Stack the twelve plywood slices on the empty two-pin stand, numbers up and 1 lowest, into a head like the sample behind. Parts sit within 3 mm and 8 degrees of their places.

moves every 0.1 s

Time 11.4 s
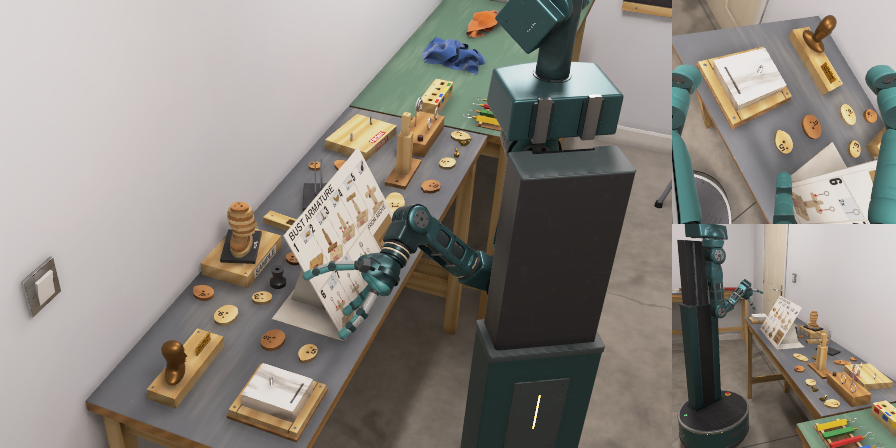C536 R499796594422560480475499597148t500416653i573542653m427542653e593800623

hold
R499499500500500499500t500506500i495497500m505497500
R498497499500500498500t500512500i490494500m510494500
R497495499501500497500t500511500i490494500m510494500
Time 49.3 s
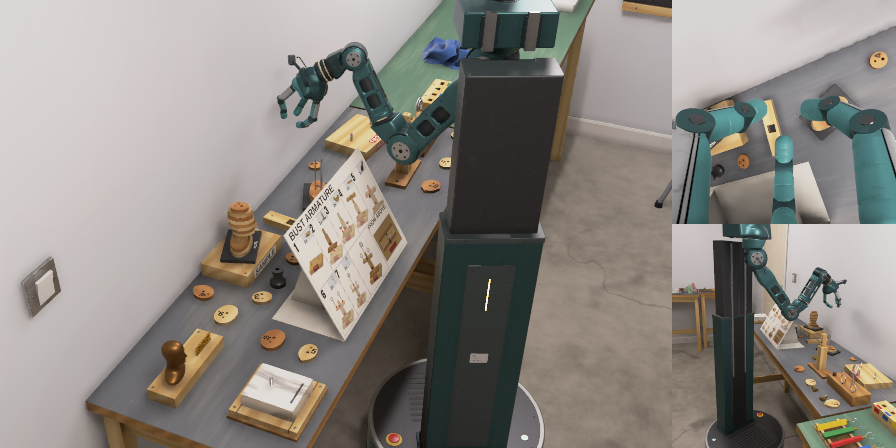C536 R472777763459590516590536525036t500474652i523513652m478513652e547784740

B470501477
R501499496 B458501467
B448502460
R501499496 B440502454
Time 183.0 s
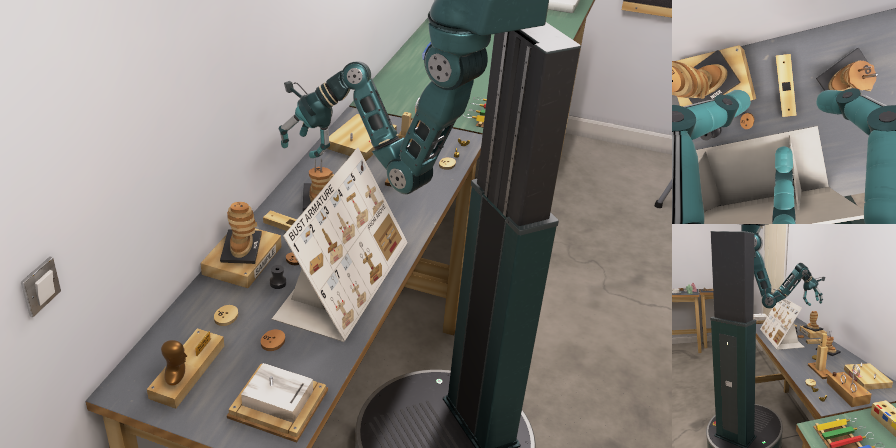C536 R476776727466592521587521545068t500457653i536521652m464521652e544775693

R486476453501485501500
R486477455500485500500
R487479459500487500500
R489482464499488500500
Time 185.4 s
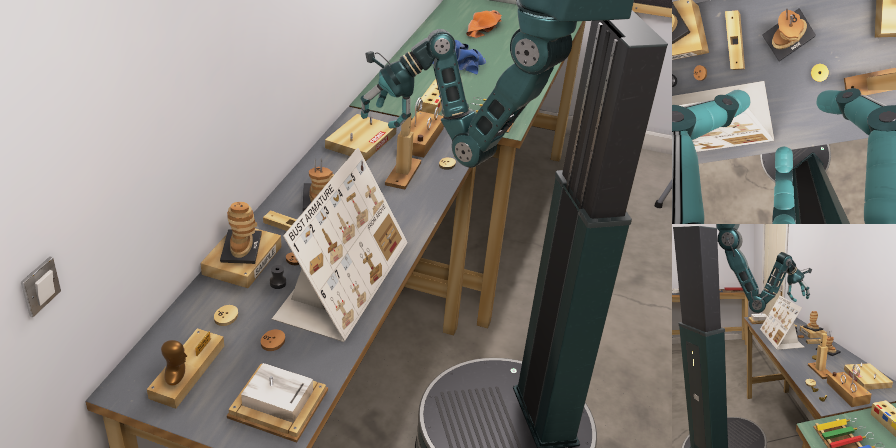C536 R527763743465592520585523547068t500457653i536521652m464521652e584772717

B523503477
R496501499 B534502459
R498501501 B544500443
B553499431
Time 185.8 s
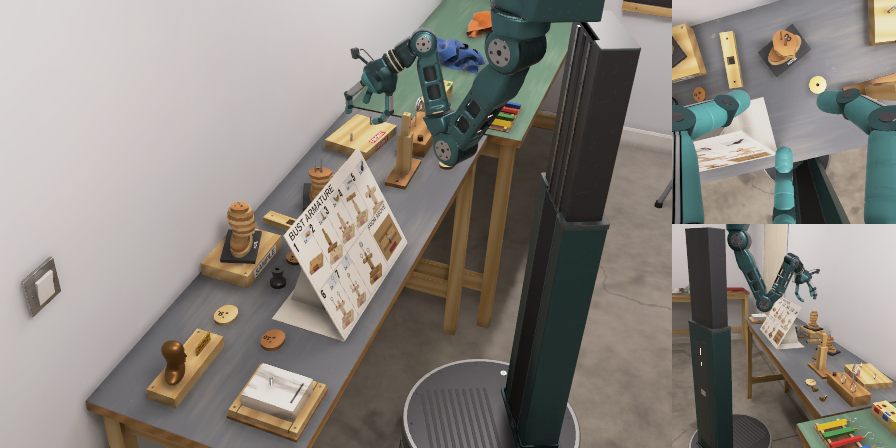C536 R517763751467592524590522538068t500457653i536521652m464521652e574772719

B560498423
R498501502 B565496416
B568495411
B570495410
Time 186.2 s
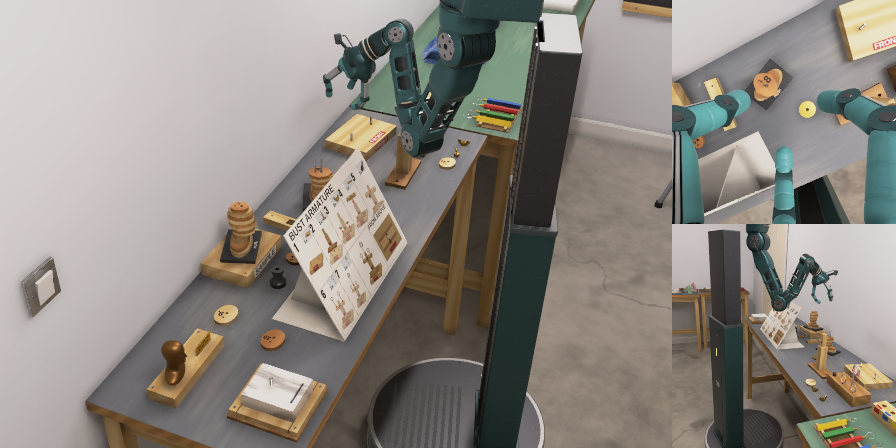C536 R504764773474592530596522518068t500457653i536521652m464521652e554772729

B569494413
R501500501500501500500 B567494416
B561495424
B554495435
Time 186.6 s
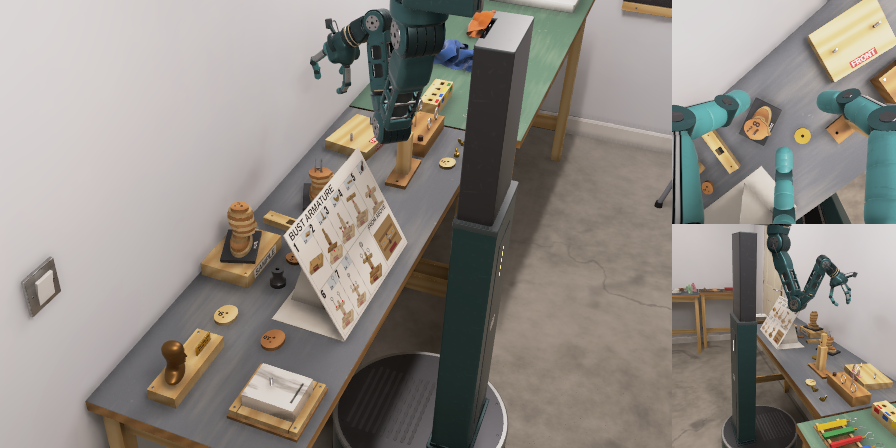C536 R497764797481592535598522496068t500457653i536521652m464521652e536772743

B546496445
B536497458
R502499499 B524498473
B512498487
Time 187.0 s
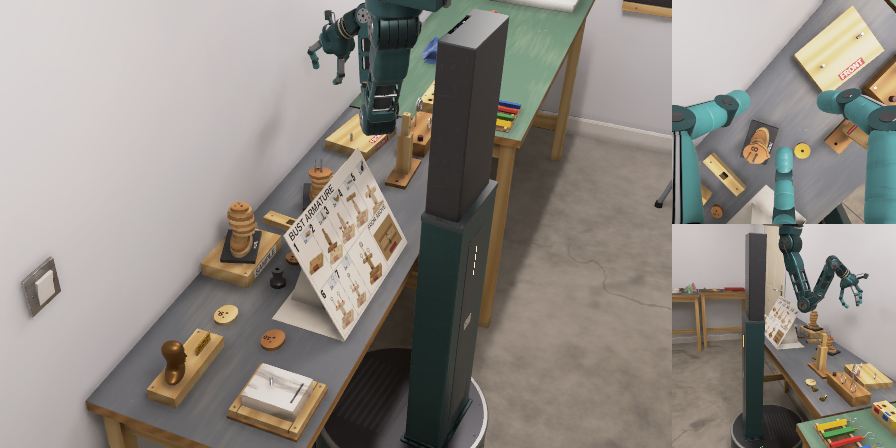C536 R496764810485592537596521485068t500457653i536521652m464521652e528772753

R502498497501499500500
hold
hold
hold
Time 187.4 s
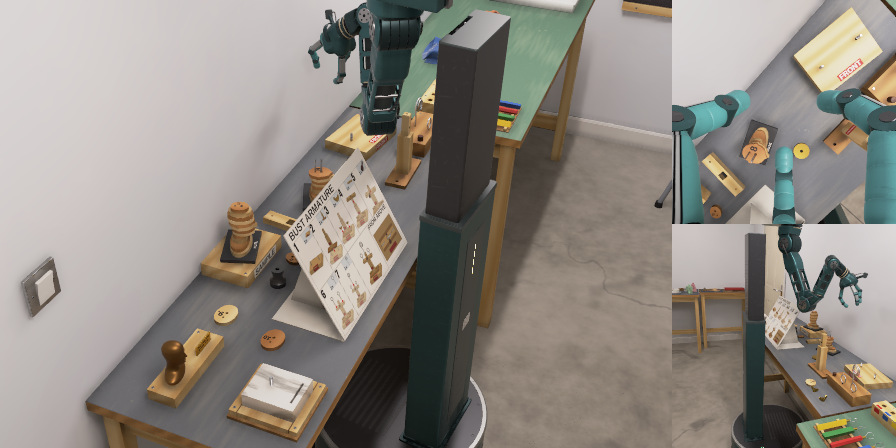C536 R497763809485591537597522486068t500457653i536521652m464521652e527772754

hold
hold
hold
hold
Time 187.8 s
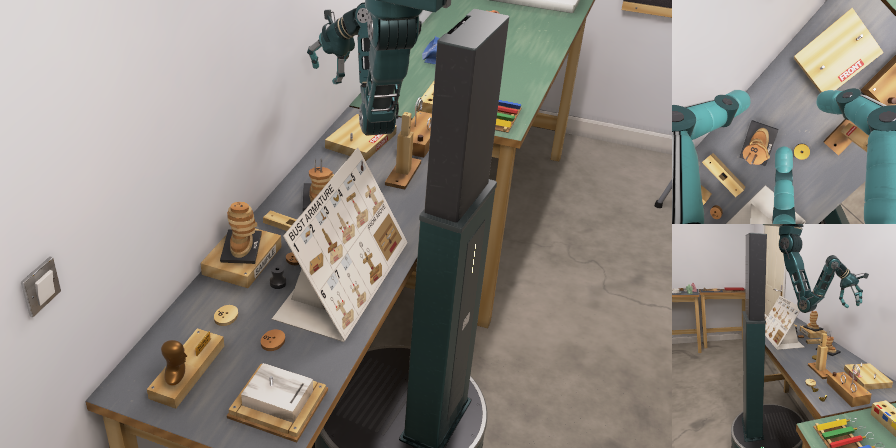C536 R496764810485592537597521486068t500457653i536521652m464521652e527772754

R497492497500498502500 B500500500
R492485496499496505500
R486482493498493508500
R481485488497490510500
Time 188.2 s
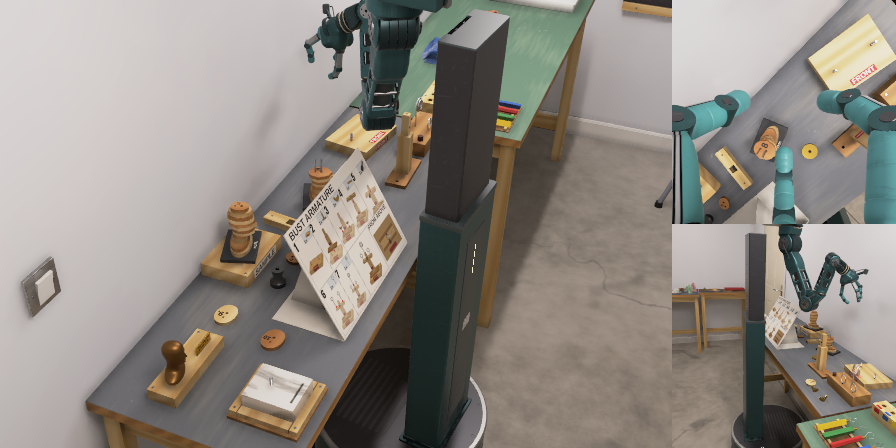C536 R492758807475591534595529493068t500457653i536521652m464521652e527770757

R477487481496487510500
R476489475495484510500
R476491471495483508500
R478493470496482507500
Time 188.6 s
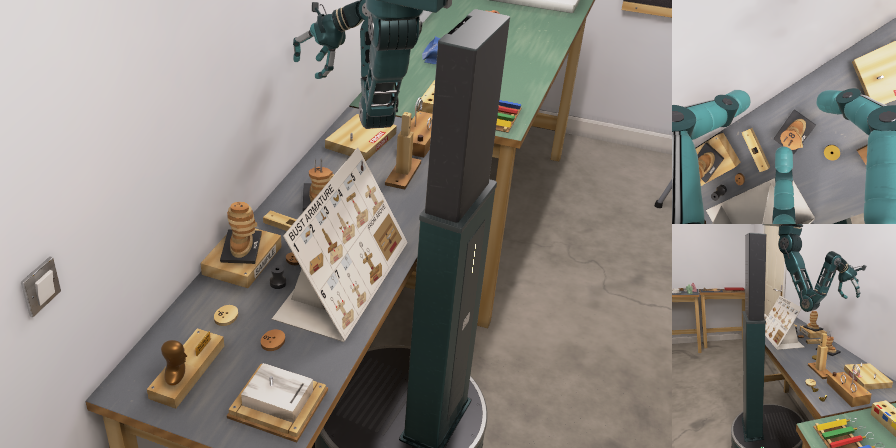C536 R482754796458588521591541511068t500457653i536521652m464521652e527770759

R479493469496482506500
R480494468496481505500
R481494467497481505500
R482494466497481504500
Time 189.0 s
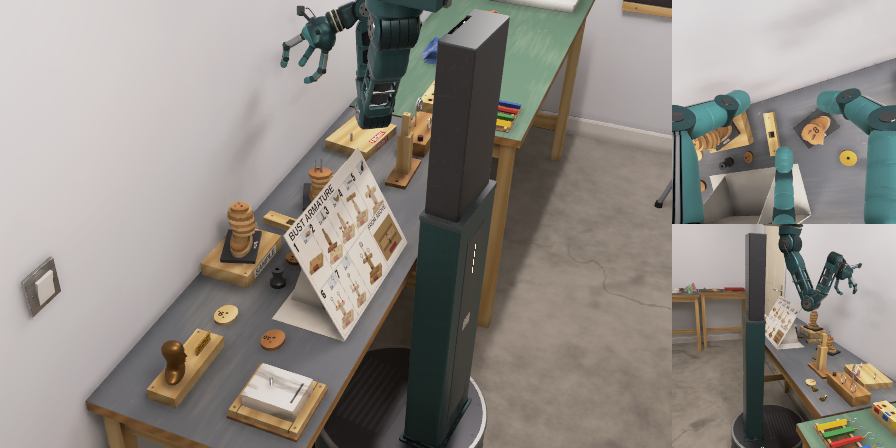C536 R473751783448585505582548532068t500457653i536521652m464521652e524770758

R482494464497481503500
R482494463497481503500
R483495462498480503500
R483495460498480503500
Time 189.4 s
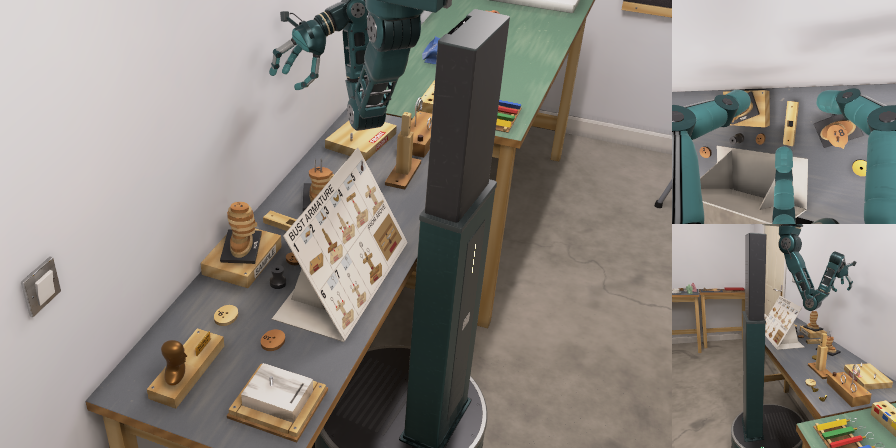C536 R466749767446583487568552552068t500457653i536521652m464521652e520770757

R483495458499481502500
R482496456499481502500
R481497453500480501500
R481498451500481501500
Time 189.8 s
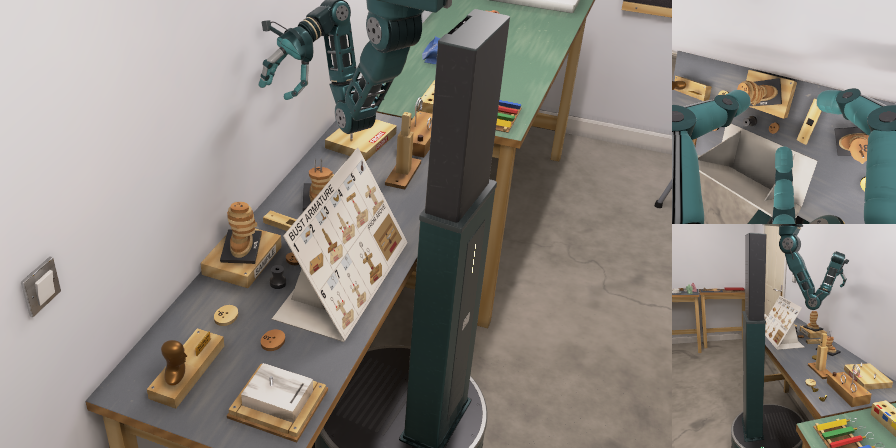C536 R459747747450582472550553568068t500457653i536521652m464521652e512770754

R480498449501482500500
R480500448501483500500
R481502447502484500500
R482504447503486499500
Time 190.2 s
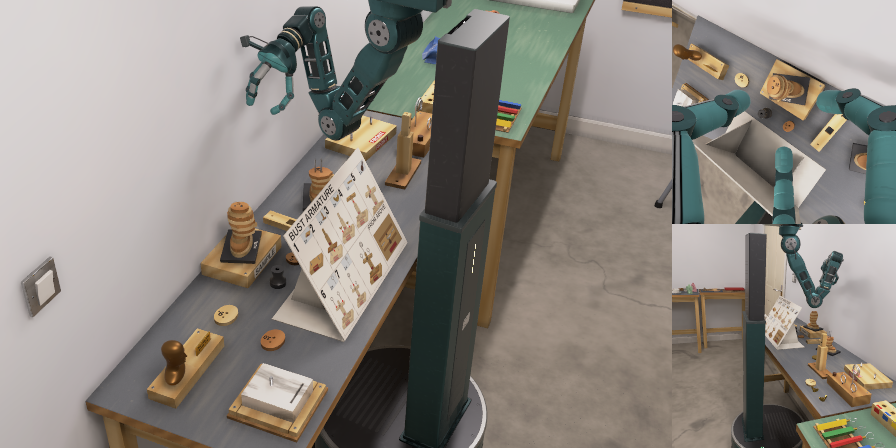C536 R451748725459583464533551579068t500457653i536521652m464521652e502769746

R482506447504487499500
R482508447504488498500
R482511447505489498500
R482514448505491497500
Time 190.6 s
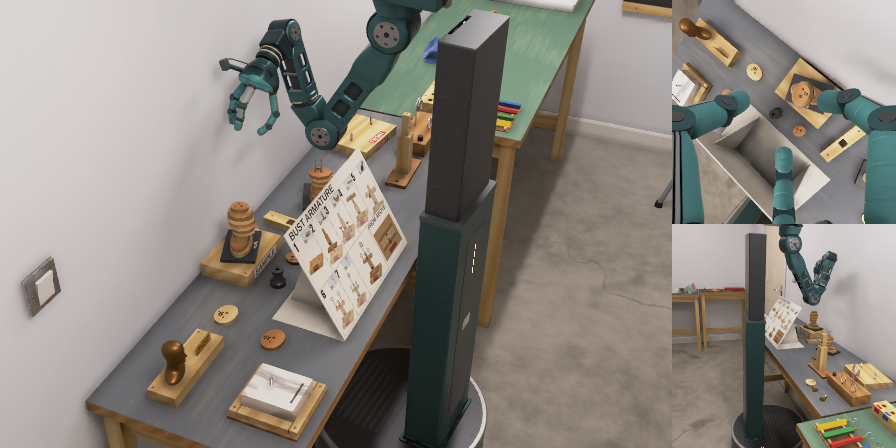C536 R444752703468587464520544587068t500457653i536521652m464521652e494769733

R483517449506491497500
R483520450507492496500
R483523452508492495500
R482527454508493494500
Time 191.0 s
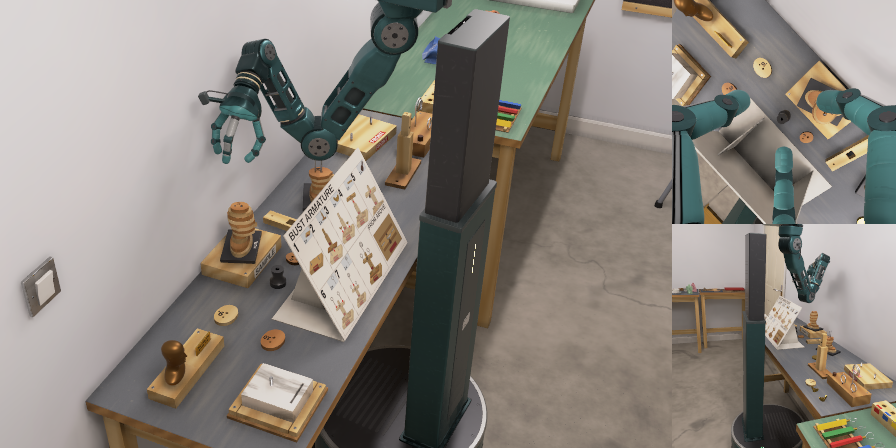C536 R438760683478593470512533594068t500457653i536521652m464521652e489768719

R482531456509493494500
R483535458509493494500
R485539461508494494500
R487542465508496495500
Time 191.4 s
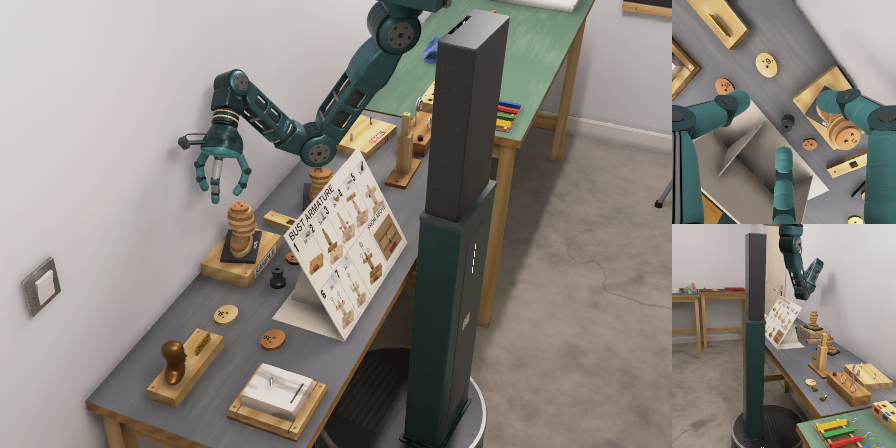C536 R432775666490597480506520598068t500457653i536521652m464521652e487766708

R489545468507496495500
R491547470507497495500
R493549473506497495500
R496551476506498496500
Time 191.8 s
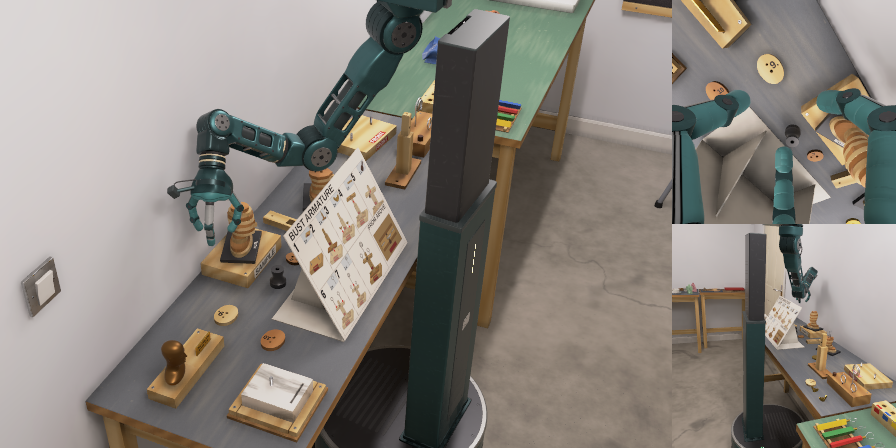C536 R429795654498599490502510599068t500457653i536521652m464521652e487764701

R499553480505499497500
R502554482505500498500
R505555485504500499500
R507554487503500500500
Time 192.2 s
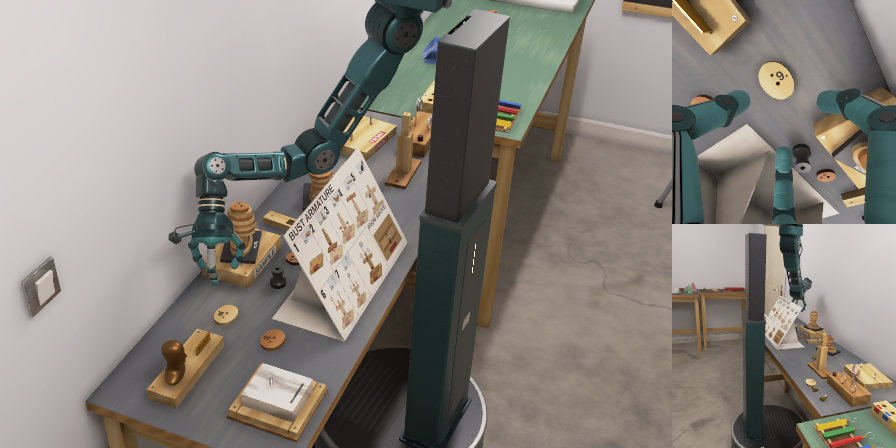C536 R431817646502600497501503600068t500457653i536521652m464521652e488764696

R509550490503501501500
R509542492
R507531495501501501500
R505521497
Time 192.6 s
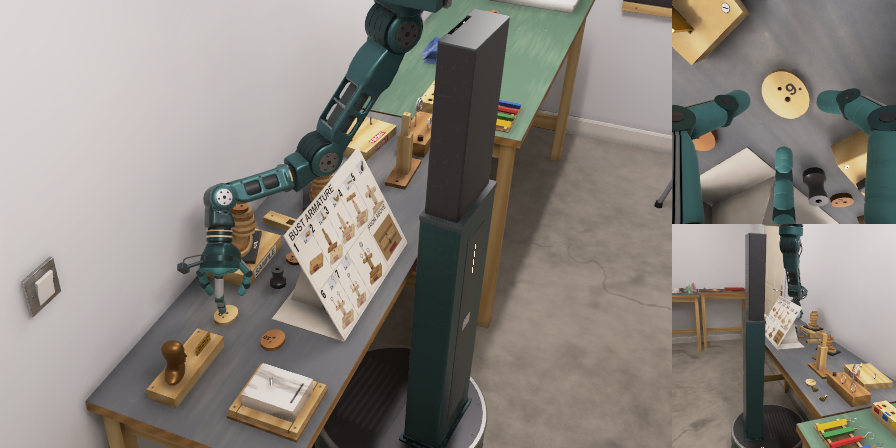C536 R434833643501600500502500600068t500457653i536521652m464521652e490764694

R502510499500500501500
R501503500500500501500
hold
hold
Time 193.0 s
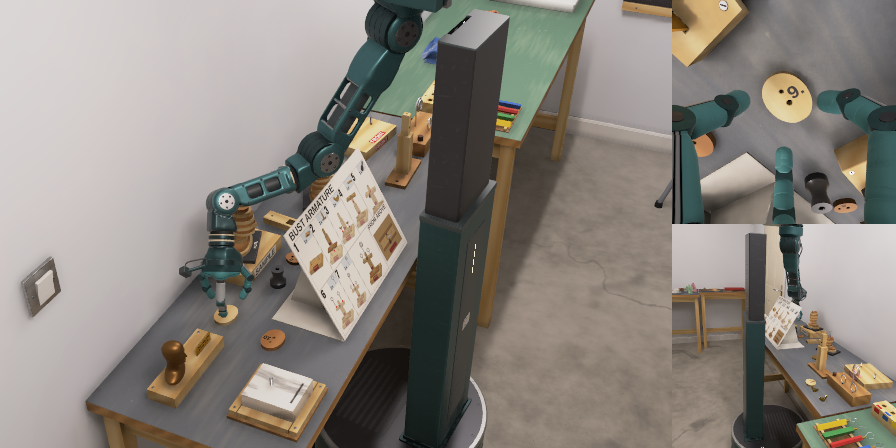C536 R435834643500600500502500600068t500457653i536521652m464521652e491764694

R500508500
R500517501500501500500
R500522501
R499521500t500503500i498499500m502499500
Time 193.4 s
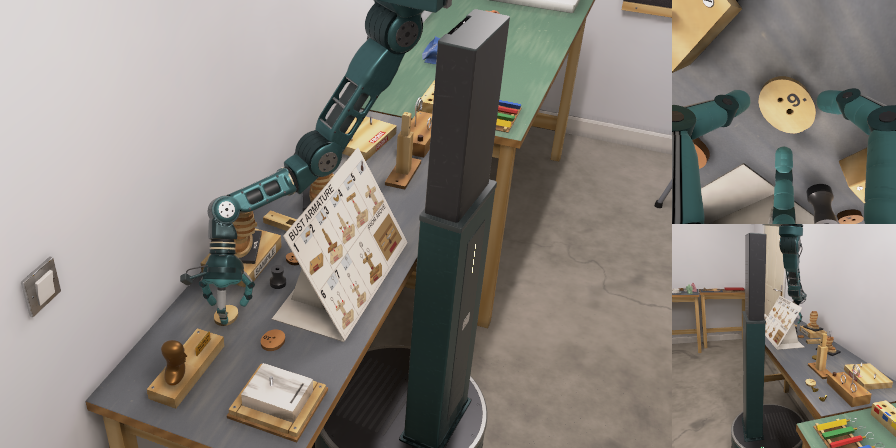C536 R435841643500600500503500600067t500458653i536521652m464521652e489763693

R499517500i497498499m504498499
R500512500t500507498i492495498m509495498
R500506501t500502500i498499500m502499500
Ri501501501m498501501
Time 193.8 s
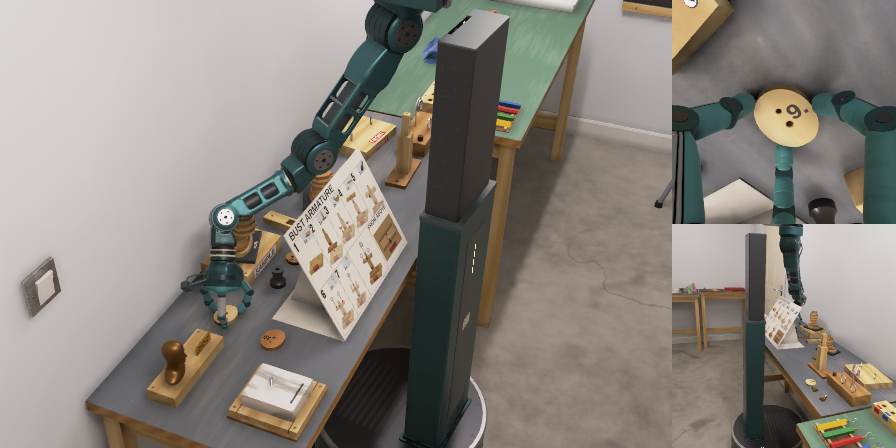C536 R434845643500600500503500600058t500462652i532519652m468518652e487761692

R501501501t500498501
Rt500502501i499499501m501499501
R501501500t500505500i496498500m503498500
Rm504498500
Rt500501500i499500500m504498500
Rt500505499i495497499m505497499
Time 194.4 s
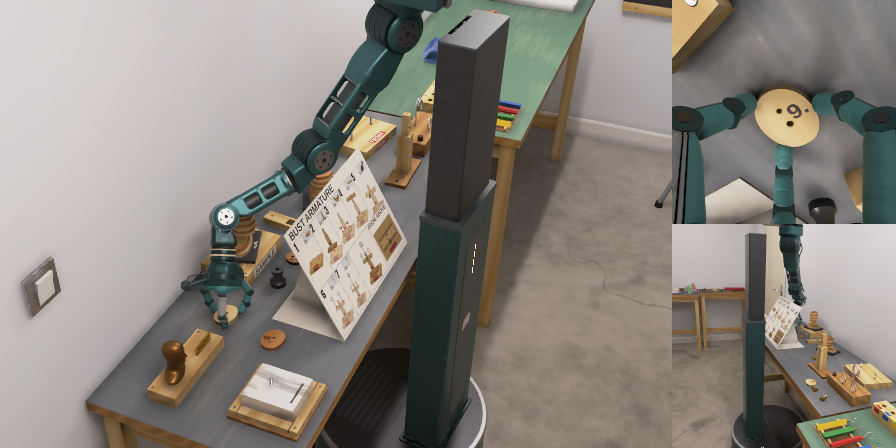C536 R435845643500600500503500600056t500464653i532519653m469518653e487761692

Rt500509497i489494497m510494497
R500501500t500513496i484491495m514492495
R500496500
R500490500
R500484500
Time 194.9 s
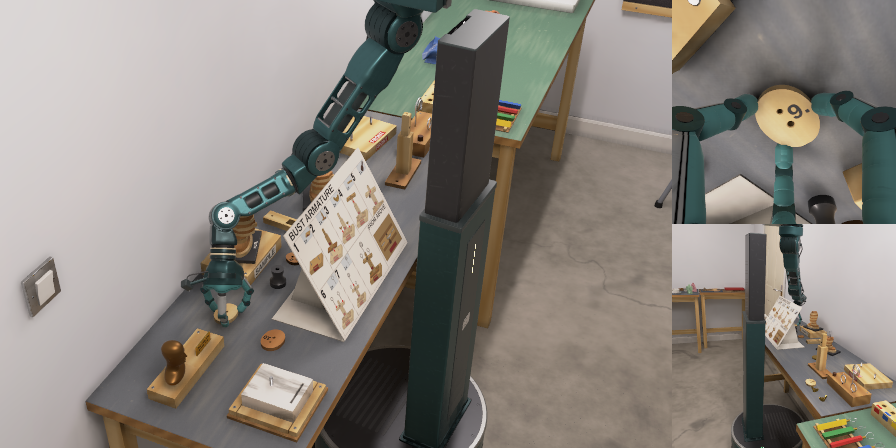C536 R435843643500600500503500600054t500465652i531518652m470517652e488762692

R500481500i485491495
R501484500
R500489500
R500495500
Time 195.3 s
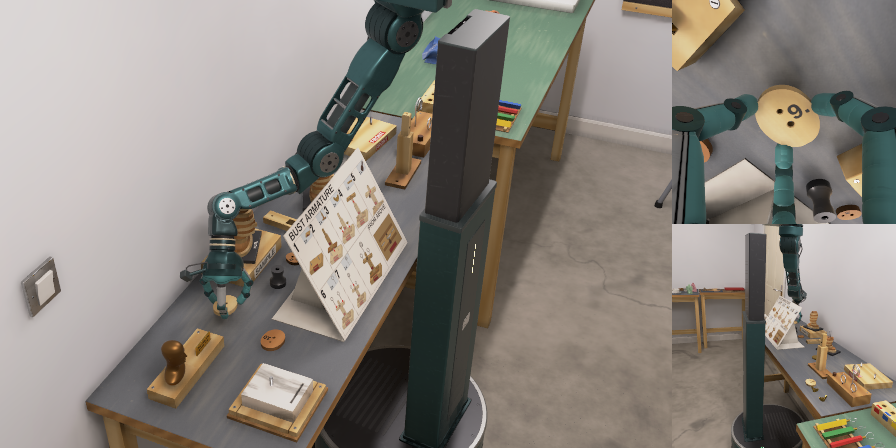C536 R435837643500600500503500600054t500465652i531518652m470517652e490764694

hold
hold
R498490501500500499500
R496479502
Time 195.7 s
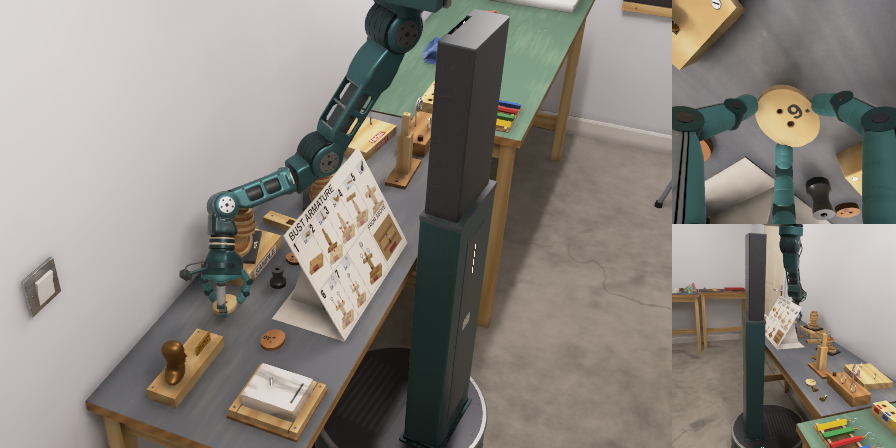C536 R434836643500600500503500600054t500465652i531518652m470517652e490764694

R492466504499499499500
R491457507498499499500
R489449511497499500500
R491447514496500500500
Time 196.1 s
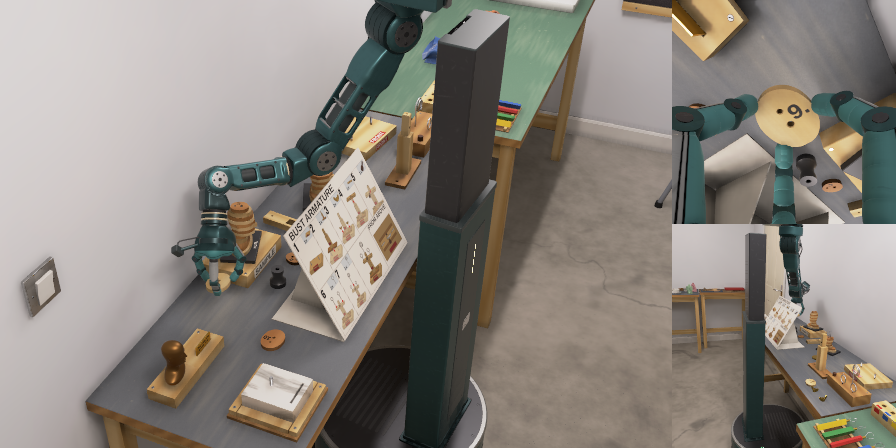C536 R431819646501600497502503600054t500465652i531518652m470517652e489764696

R493446517496501501500
R495446520496501502500
R498447523495501503500
R501449526494502504500t500511497m514494496
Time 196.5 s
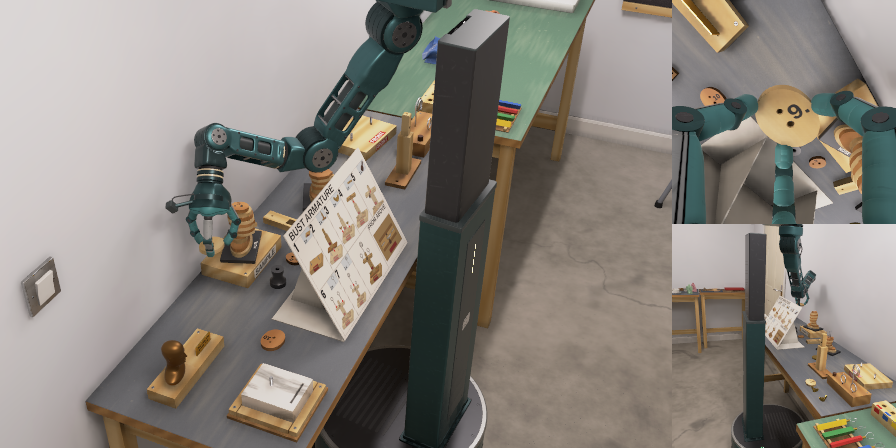C536 R428796653497600491502510600054t500465652i531518652m470517652e487764700

R504451529494503505500m514494496
R506453531493503505500m514494496
R509455534493504506500m514494496
R511457537492505506500m514494496
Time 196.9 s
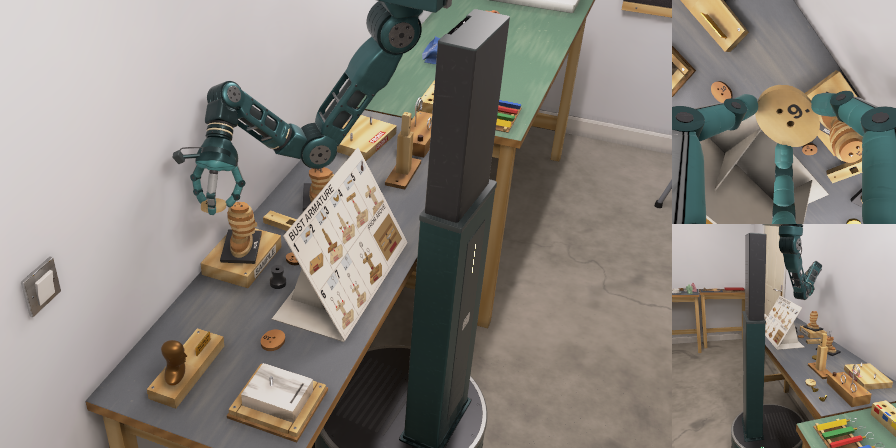C536 R431777666488597481506520598053t500465652i531518652m470517652e487766707

R513461540492506506500m514494496
R514464543492507506500m514494496
R515468545492507507500m514494496
R516471547491508506500m514494496
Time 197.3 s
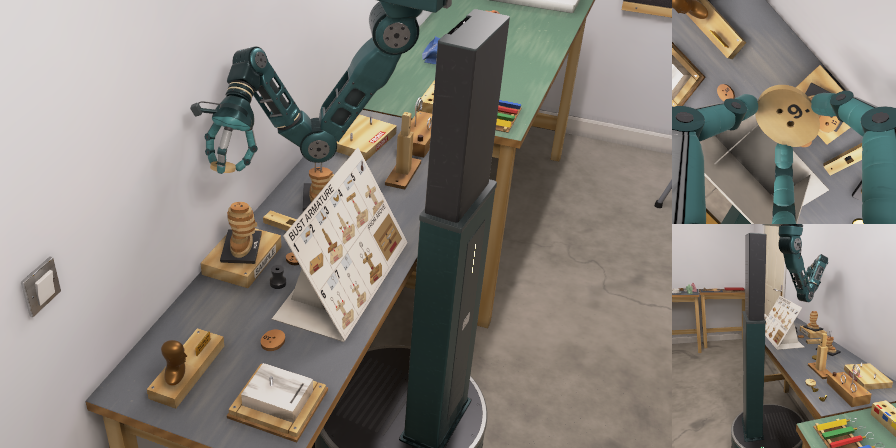C536 R436761683477593471512532594053t500465652i531518652m470517652e489768717

R517475549492508505500m514494496
R517478551492509505500m514494496
R517482553493509504500m514494496
R517485553494510503500m514494496
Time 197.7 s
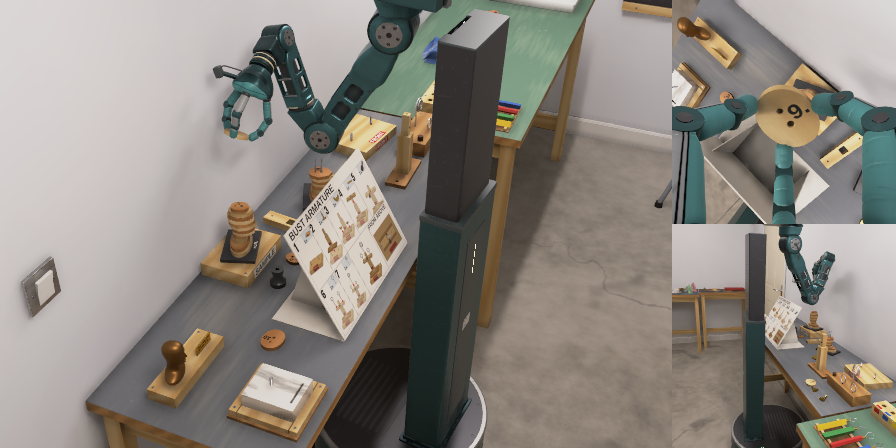C536 R443752703465587465520544588053t500465652i531518652m470517652e493769731

R517488554495511502500m514495496
R517490554495512502500m514495495
R518493555495513501500m514495495
R518496555496514501500m514495495
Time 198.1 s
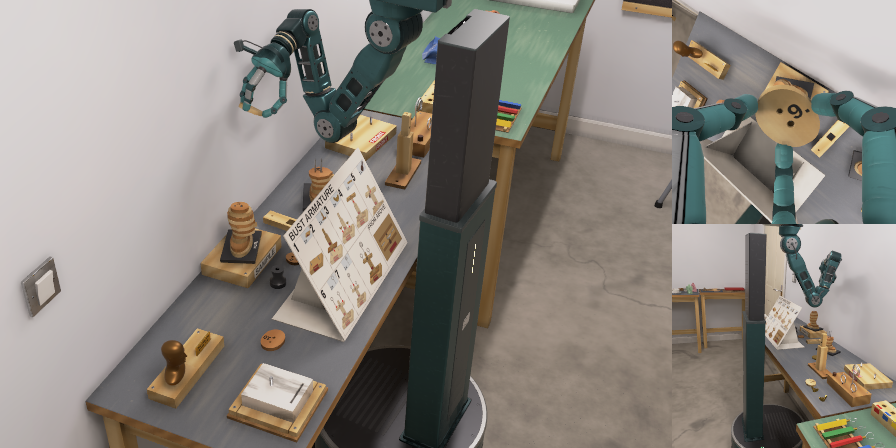C536 R450747726457583465533550580053t500465652i531518652m471517652e500769744

R519500554497515500500m514495496
R520503554498517500500m514495496
R520506552499518500500m514495496
R520508551499519499500m514495496
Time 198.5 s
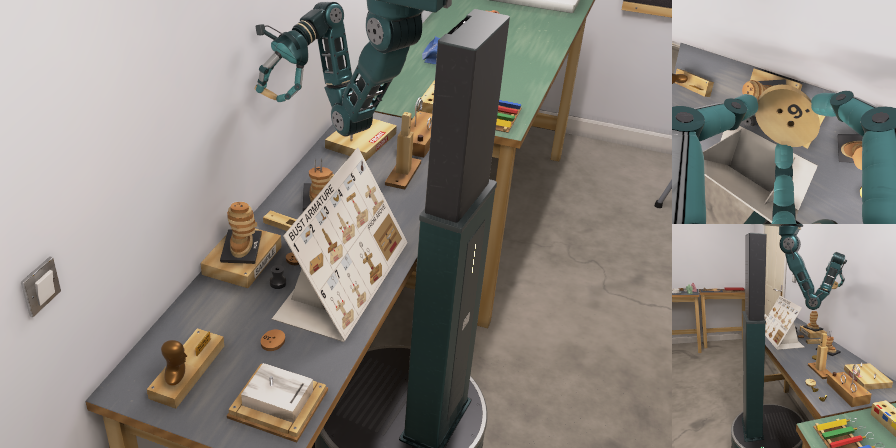C536 R458748748449582473550553569053t500465652i531518652m470517652e511770752

R521511548500520498500m514495496
R521513546501520498500m514495496
R522516543501520497500m514495496
R523517542501520497500m514495496
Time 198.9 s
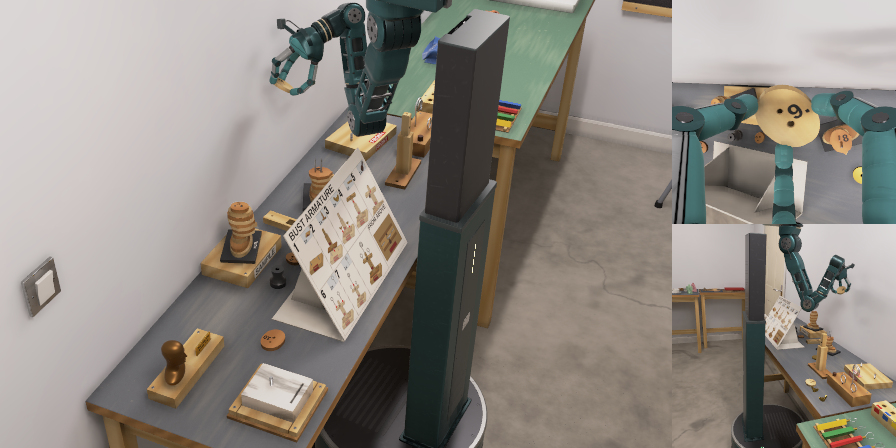C536 R467754767446583488568552552053t500465652i531518652m470517652e521772753

R525519540502520496500m514495495
R527520539503520496500m514495495
R530522538504519495500m514495495
R532523537504519494500m514496496
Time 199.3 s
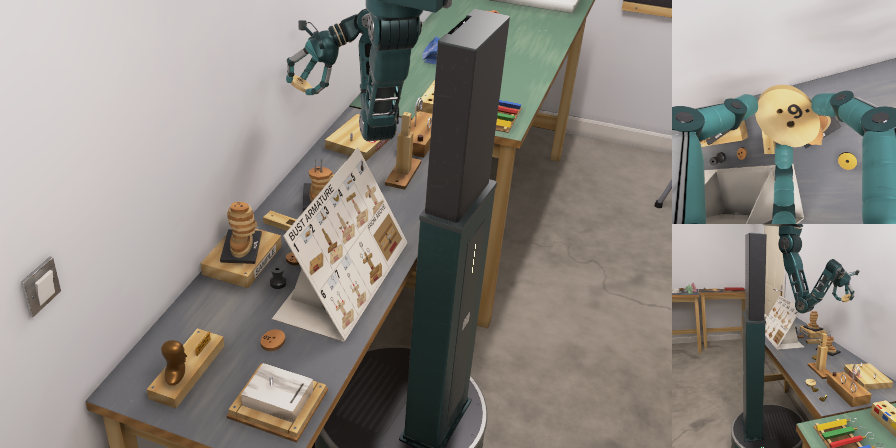C536 R478762785449586506582546532053t500465652i531518652m471517652e528774749

R535524535504518493500m514496496
R538525532504517492500i484491494m514496496
R541524530505515491500m514496496
R542524527505514490500i485491495m514496496
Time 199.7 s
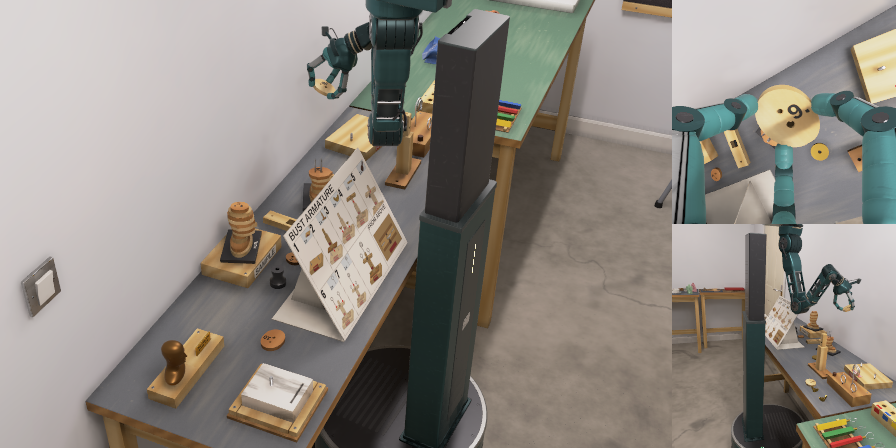C536 R493772799462590521592536513053t500465652i531518652m470517652e532776745

R544523525505514490500m514496496
R545522523505513489500t500510497m514496496
R546521521505511488500m514496496
R547520520505510488500m514496496
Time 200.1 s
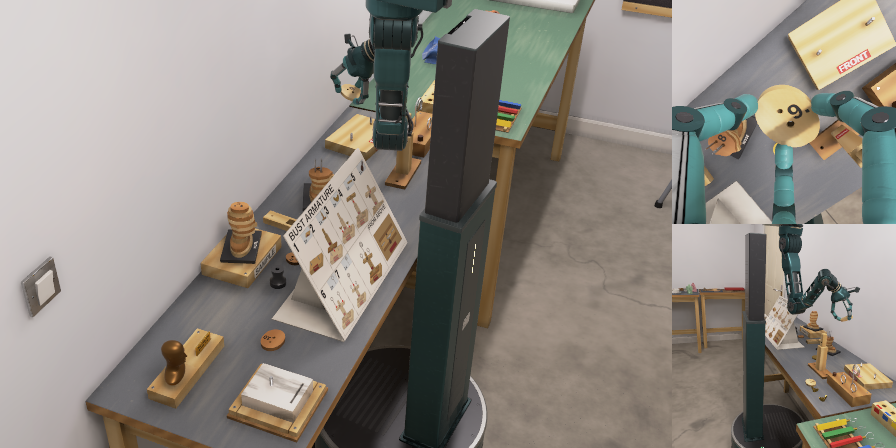C536 R513782809480592533598521498053t500465652i531518652m470517652e535777742

R544518518504509489500m514496496
R539515515504508490500m514496496
R528511510503506492500m514496496
R518508506502504494500m514496496
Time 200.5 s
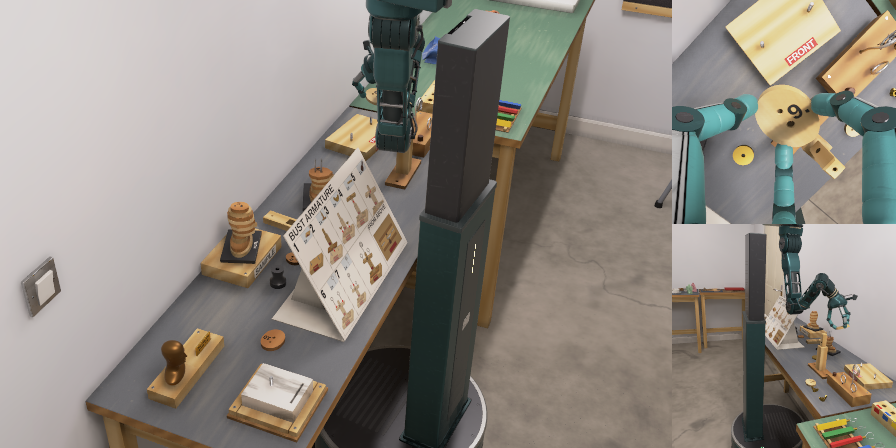C536 R529788816497592539599509488053t500465652i531518652m470517652e537777740

R509503503m514496496
R503501501m514496496
Rm514496496
Rm514496496
Rm514496496 B500500501
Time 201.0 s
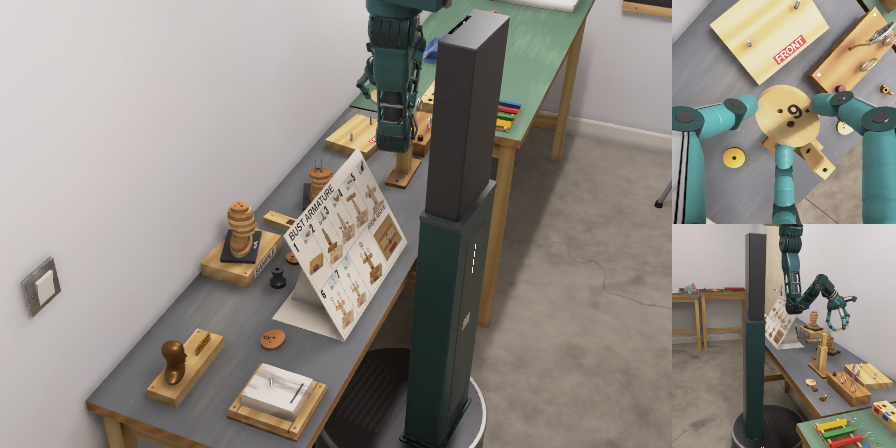C536 R532789817500592540599506487053t500465652i531518652m470517652e537777740

Rm514496496 B497500508
Rm514496496 B491500522
Rm514496496 B485499539
R501499498m514496496 B479499554
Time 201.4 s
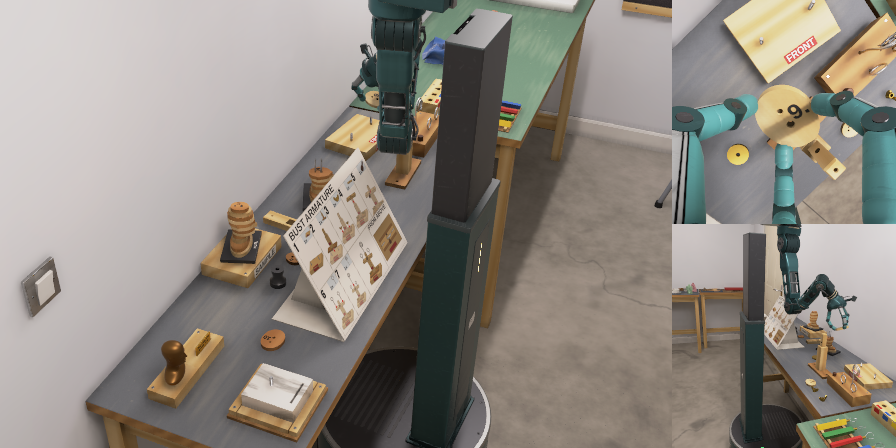C536 R527789813497592539600506494053t500465652i531518652m470517652e538777738

Rm514496496 B475499564
R500499499m514496496 B472498570
Rm514496496 B472498574
Rm514496496 B472498573
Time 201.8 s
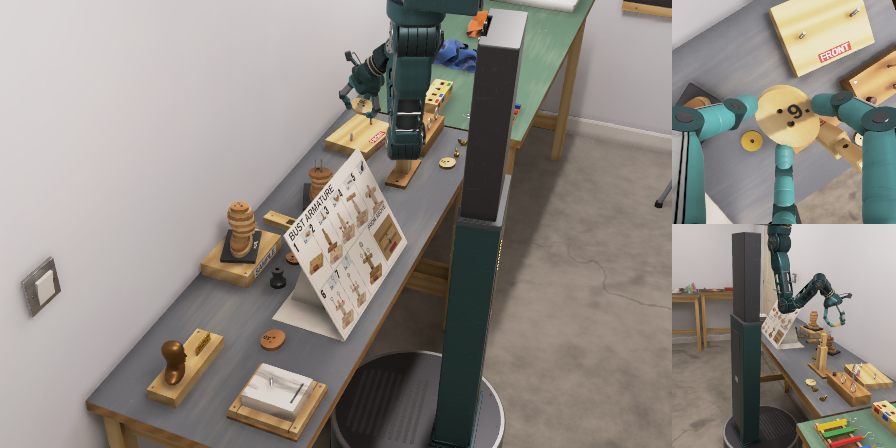C536 R517789801489592538599506514053t500465652i531518652m470517652e543777730

Rm514497496 B474498567
Rm514497496 B477499559
Rm514497496 B482499546
Rm514497496 B488499531
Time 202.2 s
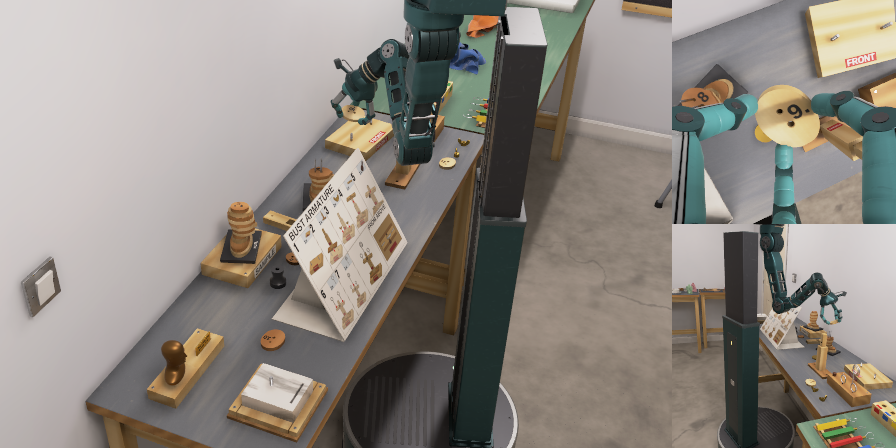C536 R511789791483592536595506530053t500465652i531518652m470517652e548777725

R500500501m514497496 B494500515
Rm514497496
Rm514497496
Rm514497496
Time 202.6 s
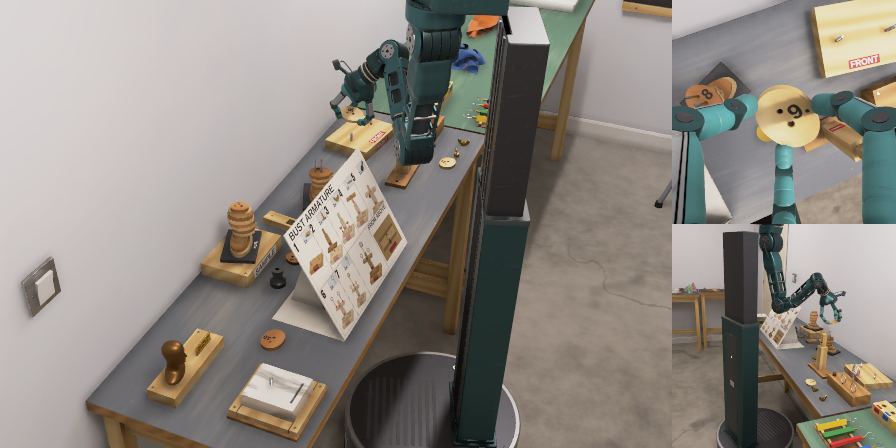C536 R510789791483592536595506531053t500465652i531518652m470517652e549777724

Rm514497496
Rm514497496
R501500500m514497496
Rm514497496
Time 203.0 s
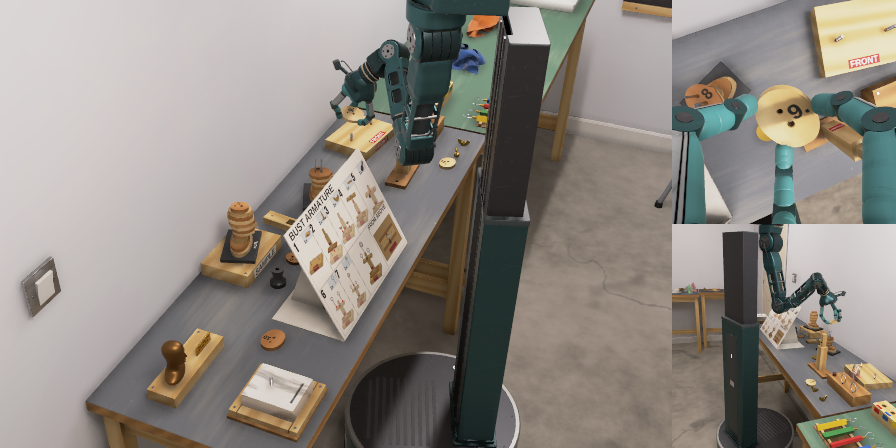C536 R511789791482592536595506531053t500465652i531518652m470517652e549777724

Rm514497496
Rm514497496
Rm514497496
R498499498499500500500m514497496
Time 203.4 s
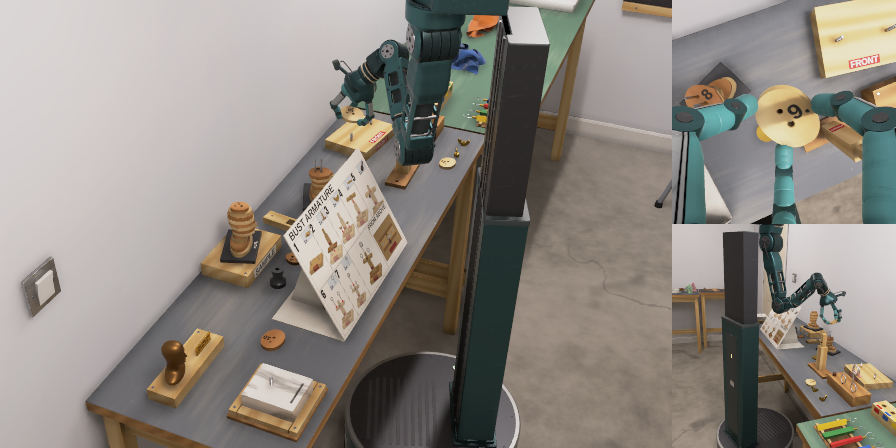C536 R510789791483592535595506531053t500465652i531518652m470517652e549777724

R492498494497500500500m514497496
R483501489494500499500m514497496
R473509482490499497500m514497496
R467518476486497494500m514497496
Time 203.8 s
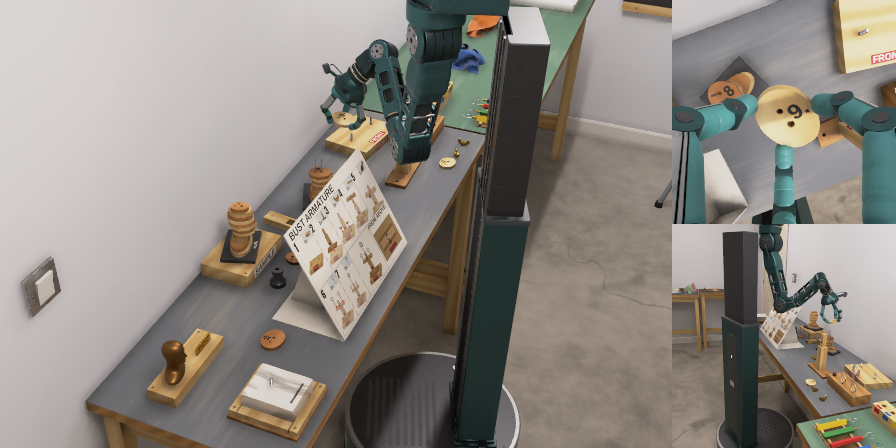C536 R502791785485596525595507531053t500465652i531518652m470517652e547776725

R465524471484495492500m514497496
R467527471485494492500m514497496
R473528473487494492500i485491494m514497496
R480526479491494493500m514497496
